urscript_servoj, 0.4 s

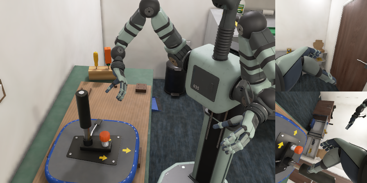R joints 153 11 -39 125 -71 -14 -126, 456 -230 300, 72 13 -68, -15 99 3, 76, tips 12 -5 105, 18 84 105, 3 84 105, -10 84 103. L joints 170 -18 -66 144 -69 19 31, 434 310 469, 75 -47 -47, -61 -76 -23, 81, tips 13 10 103, 18 -89 104, 3 -89 105, -11 -90 102. Torso joints 762. Base. Camera 944 594 992, -49 -65 -58, -81 59 2
servoj([2.6726, 0.1975, -0.6772, 2.1767, -1.2381, -0.2485, -2.1939]) # right
rq_move(14) # right
set_thumb([0.012, -0.005, 0.105]) # right
set_index([0.018, 0.084, 0.105]) # right
set_middle([0.003, 0.084, 0.105]) # right
set_ring([-0.010, 0.084, 0.103]) # right
servoj([2.9642, -0.3096, -1.1525, 2.5127, -1.2043, 0.3247, 0.5340]) # left
rq_move(0) # left
set_thumb([0.013, 0.010, 0.103]) # left
set_index([0.018, -0.089, 0.104]) # left
set_middle([0.003, -0.089, 0.105]) # left
set_ring([-0.011, -0.090, 0.102]) # left
set_torso([0.762])
set_base([0.000, 0.000, 0.0000])

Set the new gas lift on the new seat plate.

servoj([2.6690, 0.2021, -0.6783, 2.1718, -1.2385, -0.2504, -2.1950]) # right
set_thumb([0.013, -0.005, 0.105]) # right
set_index([0.018, 0.085, 0.105]) # right
set_middle([0.003, 0.085, 0.105]) # right
set_base([0.000, 0.000, -0.0002])
